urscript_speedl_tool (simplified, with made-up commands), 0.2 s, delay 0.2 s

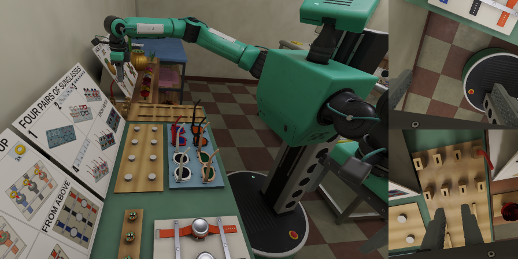R -289 362 879, 0 100 0, -12 0 99, 22. L 292 301 216, 0 100 0, -30 0 95, 110. Base. Camera 524, 6 57 82, 99 -11 0

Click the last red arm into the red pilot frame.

right: speedl(in_tool([0.081, 0.095, 0.012, 0.00, 0.00, 0.00]), a=5)
right: rq_move(204)
left: speedl(in_tool([0.000, 0.000, 0.000, 0.00, 0.00, 0.00]), a=5)
left: rq_move(0)
set_base([0.000, 0.000, 0.00])
